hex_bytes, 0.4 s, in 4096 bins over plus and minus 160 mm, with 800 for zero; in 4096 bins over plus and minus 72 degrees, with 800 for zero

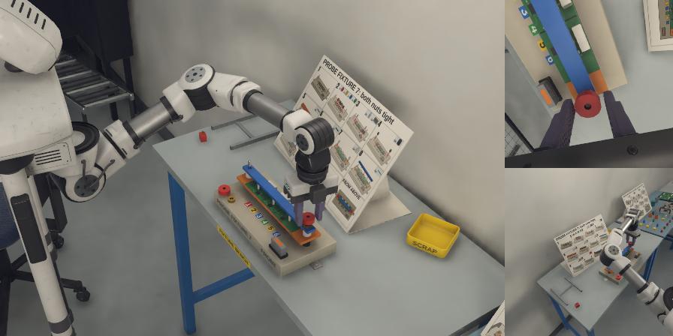R 128 977 1090, 0 100 0, 93 0 36, 39. Base. Camera 1097, 0 61 79, 100 0 0

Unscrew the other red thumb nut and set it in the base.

8017F77FE80180095BA74800800800
